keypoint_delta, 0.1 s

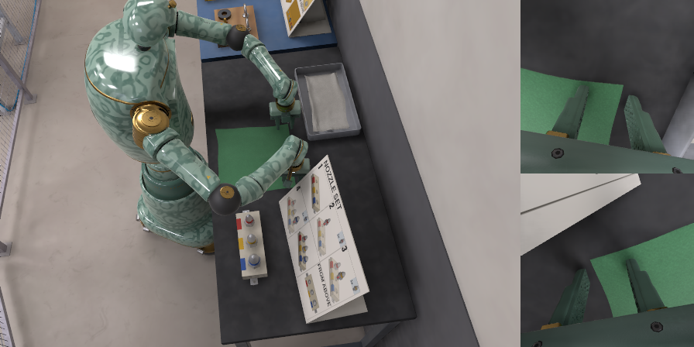R 54 1386 761, -1 100 0, -100 -1 2, 42. L 35 1387 1005, 0 100 -2, 100 0 6, 42. Base. Camera 1402, -4 87 50, 100 4 0

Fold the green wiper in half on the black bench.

R500506501 L500504500
